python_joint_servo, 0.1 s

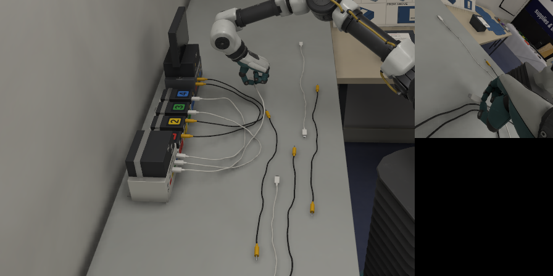R joints -26 124 62 -55 104 -18, 381 -547 914, 4 0 -100, -99 10 -4, 0, tips 17 35 106, 20 49 108, 7 44 66, -10 42 59, -22 40 53. Torso joints 193. Base. Camera 819 795 1815, -15 -77 -62, -96 25 -8
arm.servo_j([-0.461, 2.172, 1.081, -0.954, 1.819, -0.310])
arm.gripper.move(0.000)
arm.move_thumb(0.017, 0.035, 0.106)
arm.move_index(0.020, 0.049, 0.108)
arm.move_middle(0.007, 0.044, 0.066)
arm.move_ring(-0.010, 0.042, 0.059)
arm.move_little(-0.022, 0.040, 0.053)
torso.move(0.193)
base.move(0.000, 0.000, 0.000)

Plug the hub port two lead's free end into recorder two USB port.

arm.servo_j([-0.464, 2.175, 1.081, -0.951, 1.819, -0.309])
arm.move_thumb(0.019, 0.048, 0.099)
arm.move_index(0.023, 0.037, 0.098)
arm.move_middle(0.007, 0.045, 0.065)
arm.move_ring(-0.010, 0.043, 0.057)
arm.move_little(-0.021, 0.041, 0.053)
base.move(-0.001, 0.000, 0.078)
